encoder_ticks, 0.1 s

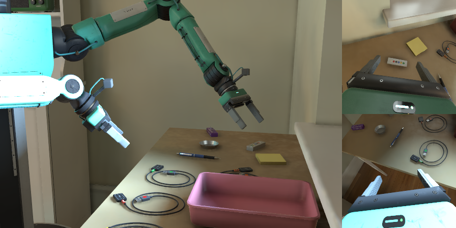R joints 78 5 -94 97 -120 46 -154, 508 244 81, 19 66 -72, 96 -28 -1, 104. L joints -30 117 -14 94 40 -9 87, 592 684 88, 68 19 -71, 27 -96 -1, 104. Torso joints 562. Camera 1492 -207 392, -82 52 -22, 54 84 0
2936,2107,983,3149,683,2571,297,104,1710,3383,1891,3120,2503,1946,3039,104,562

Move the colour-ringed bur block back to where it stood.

2936,2106,983,3148,684,2571,297,104,1752,3406,1847,3141,2517,1953,3041,104,562
